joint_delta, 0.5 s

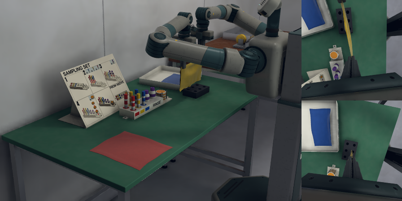R joints 106 21 -83 113 -72 95 0, 479 -27 222, 0 0 -100, -100 -6 0, 2. L joints 105 42 -81 123 110 -100 -4, 468 179 224, 0 0 -100, -100 -5 0, 2. Torso joints 610. Base. Camera -755 2065 899, 57 -74 -36, -79 -61 1

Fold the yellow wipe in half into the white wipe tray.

R486616500472466539324501 L503355479386468521559499 B500500500
